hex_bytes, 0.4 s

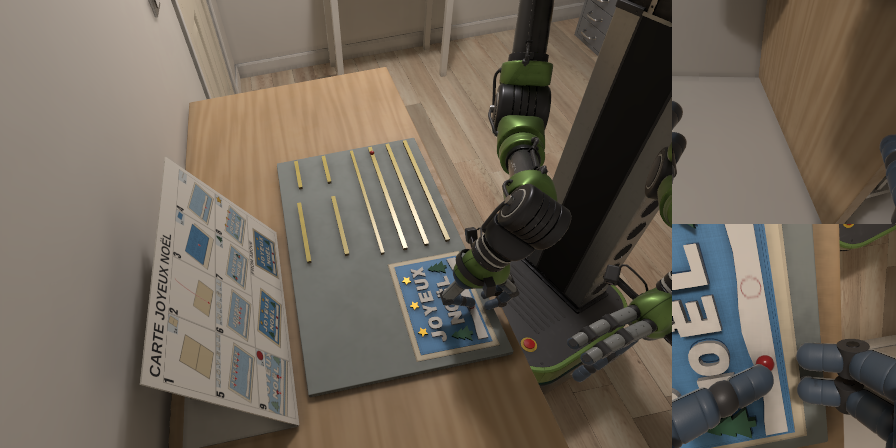R 191 750 431, 10 99 1, 99 -10 13, 13, tips 0 -15 128, 12 16 131, -12 15 130. L 285 633 265, -85 34 -40, 31 94 15, 126, tips 0 75 145, 12 -74 147, -12 -74 147. Base. Camera 776, -7 76 65, 100 9 0

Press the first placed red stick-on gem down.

93B7C26F8800800800DCC8007F68068008008008008008007FB802802800800800000800800800800800800800800800800800800
